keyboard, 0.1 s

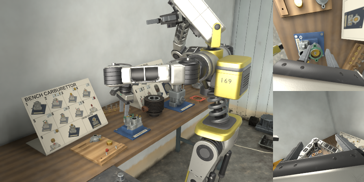R 96 60 1217, -80 7 -60, -59 15 80, 110. L -80 542 1228, -9 99 4, -50 -8 86, 48. Base. Camera 1482, -1 33 95, 100 2 0

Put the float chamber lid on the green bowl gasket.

L> a19 s15 e7 j2
